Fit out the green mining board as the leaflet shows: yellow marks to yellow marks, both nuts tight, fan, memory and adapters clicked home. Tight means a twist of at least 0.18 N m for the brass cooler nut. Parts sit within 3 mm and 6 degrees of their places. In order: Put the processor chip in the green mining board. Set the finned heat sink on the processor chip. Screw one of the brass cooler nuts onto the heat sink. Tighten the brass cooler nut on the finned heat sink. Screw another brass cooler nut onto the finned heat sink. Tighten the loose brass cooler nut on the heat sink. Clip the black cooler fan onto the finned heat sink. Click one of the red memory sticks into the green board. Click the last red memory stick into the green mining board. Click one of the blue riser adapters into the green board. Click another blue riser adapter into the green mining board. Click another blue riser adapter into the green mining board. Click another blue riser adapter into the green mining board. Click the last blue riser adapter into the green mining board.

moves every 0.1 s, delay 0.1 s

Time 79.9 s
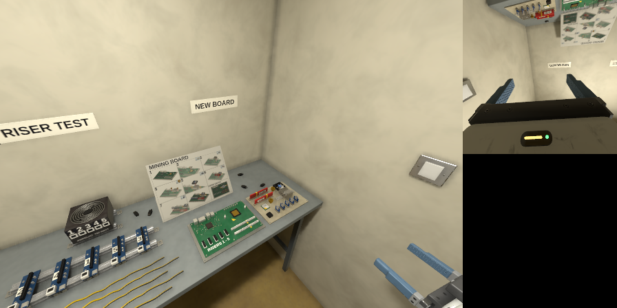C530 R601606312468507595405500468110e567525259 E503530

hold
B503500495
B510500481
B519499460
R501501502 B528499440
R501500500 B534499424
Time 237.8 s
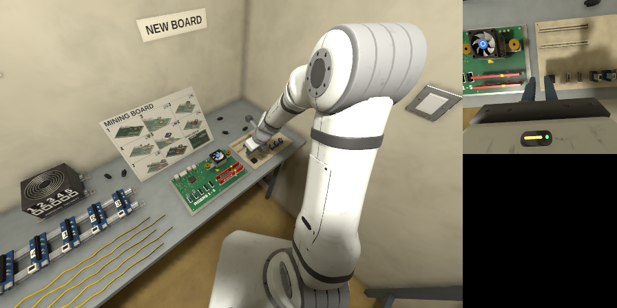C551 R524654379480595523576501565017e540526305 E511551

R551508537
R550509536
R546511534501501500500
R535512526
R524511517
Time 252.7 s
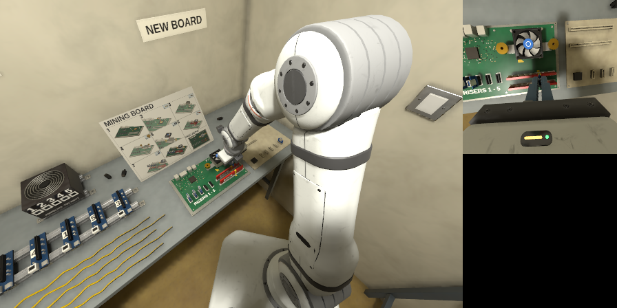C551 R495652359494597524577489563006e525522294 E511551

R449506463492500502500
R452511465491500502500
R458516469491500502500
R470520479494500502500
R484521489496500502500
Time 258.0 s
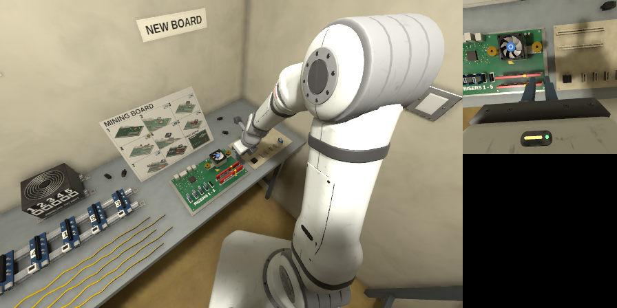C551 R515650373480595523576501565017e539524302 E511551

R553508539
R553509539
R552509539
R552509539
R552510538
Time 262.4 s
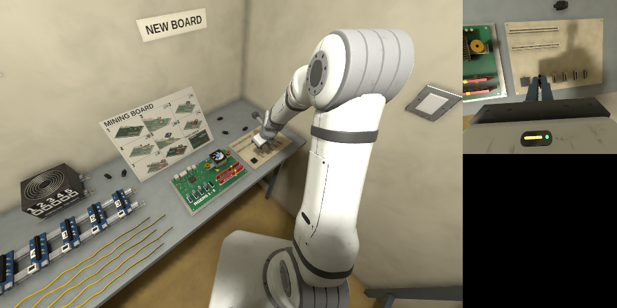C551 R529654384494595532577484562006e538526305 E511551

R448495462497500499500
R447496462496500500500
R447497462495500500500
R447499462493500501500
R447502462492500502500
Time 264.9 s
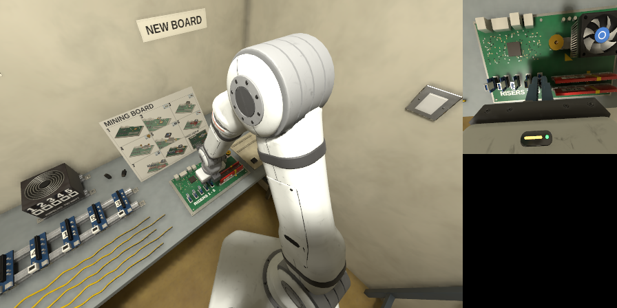C551 R477664346485597517577500564006e514527298 E511551

R500508501505500504500
R500511501502500501500
R500511502
R500510502
hold
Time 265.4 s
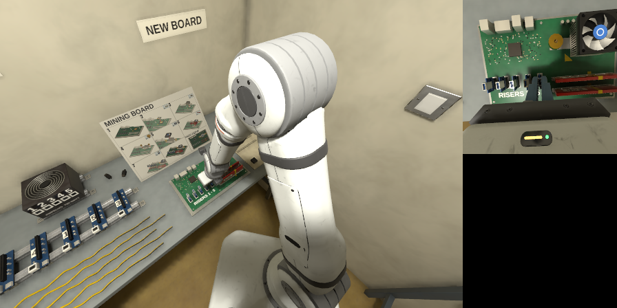C551 R477665346480595524576500564006e514527299 E511551

R500507501
R501504501
R501503501
hold
R501503501500500500500
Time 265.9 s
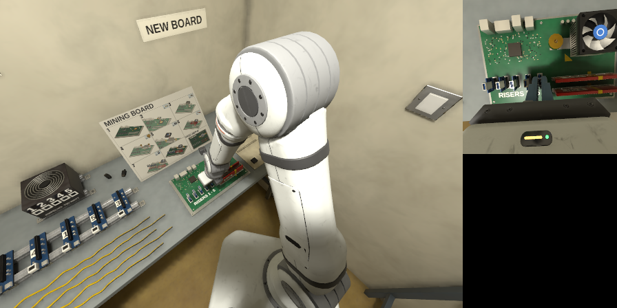C551 R478665345480595524576500564006e515527298 E511551

hold
hold
R501501501
R501499500
R501498500
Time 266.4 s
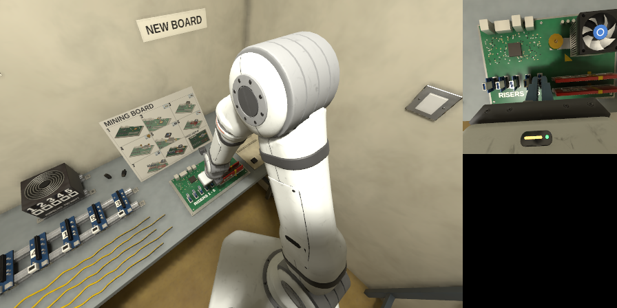C551 R478665345480595524576500564006e515527297 E511551

hold
hold
R501498500500500500511
hold
hold
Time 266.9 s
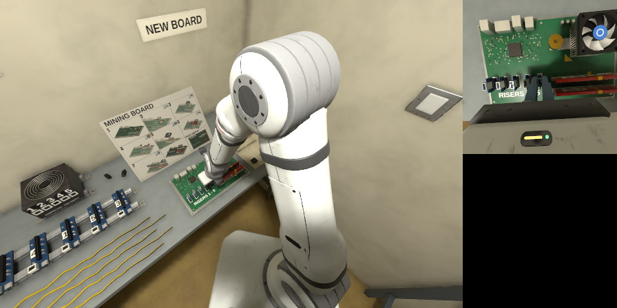C551 R478665345480595524576500564013e515527297 E511551

hold
R500500500
R500496500
R500491500
R500486500
R500484500
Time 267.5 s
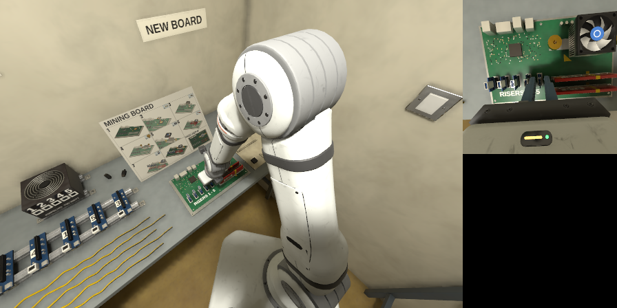C551 R478663345480595524576500564017e516526296 E511551

R500489500
hold
hold
hold
hold
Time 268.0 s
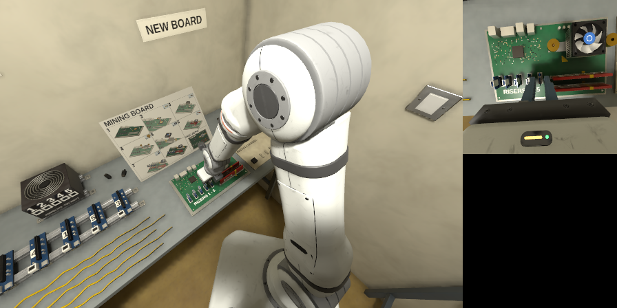C551 R478659345480595524576500564017e519524293 E511551

R500491500500500500540
R500480500500500500540
R502463497500500500540
R505452493500500500540
R512447484500500500540
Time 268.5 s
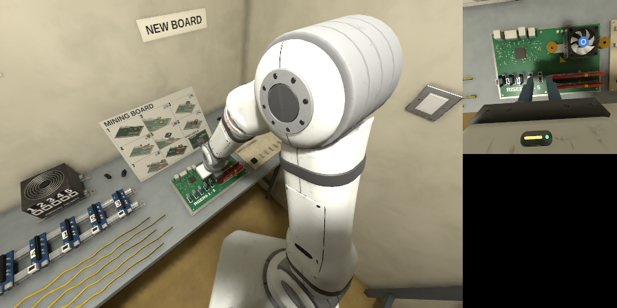C551 R478651345480595524576500564030e523521287 E511551

R519451475500500500540
R520467473500500500540
R517484478500500499533
R509496488499500499500
hold
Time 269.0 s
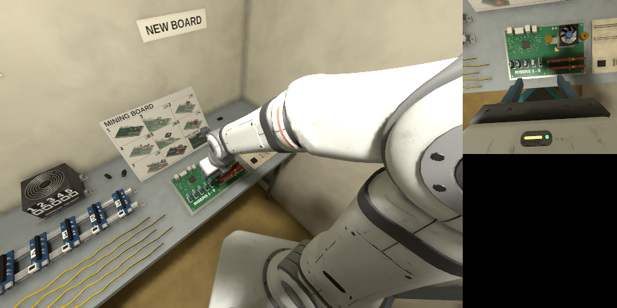C551 R486631335480595524577500564075e539514265 E511551

R500500499
hold
hold
hold
hold
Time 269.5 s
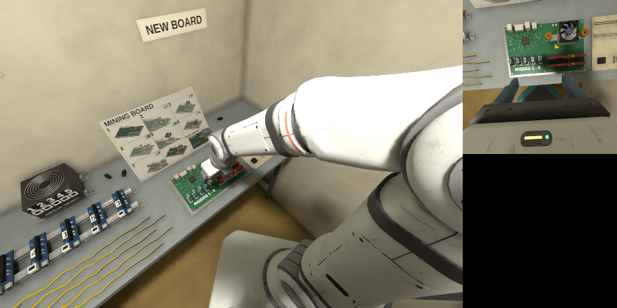C551 R487631333481595523577500564090e540514264 E511551

hold
hold
hold
hold
hold
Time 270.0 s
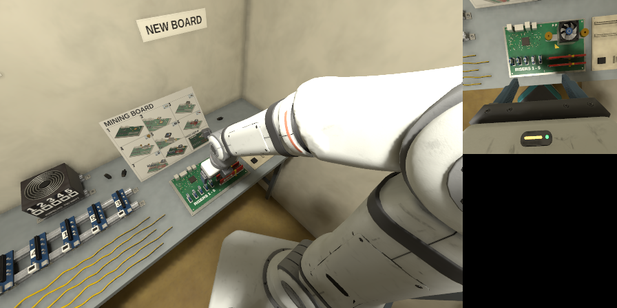C551 R487631333481595523577500564090e540514264 E511551

done
